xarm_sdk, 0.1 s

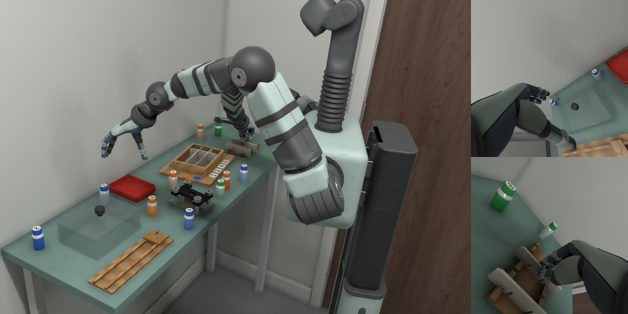R 316 -650 42, -5 -13 -99, -36 -92 14, 0, tips 13 31 105, 21 44 106, 5 45 106, -8 34 55. L 561 29 271, 0 0 -100, -100 0 0, 81, tips 13 10 103, 18 -89 104, 3 -89 105, -11 -90 102. Base. Camera 157 1059 825, 10 -89 -45, -99 -15 8
right.set_servo_cartesian([316.0, -650.3, 42.2, 172.0, 0.2, -21.5])
right.set_gripper_position(5)
right.move_thumb(12.6, 31.4, 105.0)
right.move_index(20.7, 44.4, 106.2)
right.move_middle(5.4, 44.5, 105.8)
right.move_ring(-8.4, 33.5, 55.3)
left.set_servo_cartesian([561.2, 28.9, 271.1, 179.9, 0.1, -90.0])
left.set_gripper_position(850)
left.move_thumb(12.6, 10.3, 103.3)
left.move_index(17.8, -89.0, 104.3)
left.move_middle(3.4, -89.5, 105.3)
left.move_ring(-10.6, -90.1, 102.1)
base.move(0.0, 0.0, 0.0)

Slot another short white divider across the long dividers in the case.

right.set_servo_cartesian([315.8, -649.9, 54.0, 172.1, 0.2, -21.5])
right.set_gripper_position(0)
right.move_thumb(13.6, 40.4, 102.0)
right.move_index(18.7, 41.4, 104.2)
right.move_middle(5.4, 41.5, 103.8)
right.move_ring(-8.4, 33.6, 53.3)
left.set_servo_cartesian([561.2, 28.7, 271.1, 179.8, 0.1, -90.0])
